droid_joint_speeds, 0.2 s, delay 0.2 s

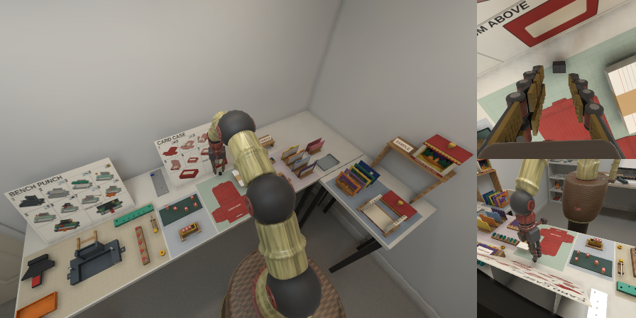R joints 10 47 25 67 1 41 14, 718 -120 66, 0 1 -100, -42 -91 -1, 32. Torso joints 319. Camera 49 149 1007, 55 -33 -76, -52 -86 0

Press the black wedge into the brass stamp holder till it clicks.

[0.00, 0.01, 0.00, -0.01, 0.00, 0.00, 0.00, 0.75, 0.000]
